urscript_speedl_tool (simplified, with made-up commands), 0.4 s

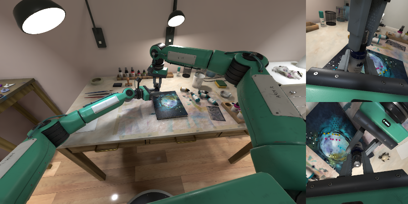R 28 359 573, 0 100 0, -96 0 29, 22. L 34 405 576, 88 18 44, 45 0 -89, 32. Base. Camera 497, 0 66 75, 100 0 0

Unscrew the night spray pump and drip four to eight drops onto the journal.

right: speedl(in_tool([-0.001, 0.001, -0.002, -0.01, 0.01, -1.94]), a=5)
right: rq_move(255)
left: speedl(in_tool([0.000, 0.000, 0.000, 0.00, 0.00, 0.00]), a=5)
left: rq_move(255)
set_base([0.000, 0.000, 0.000])
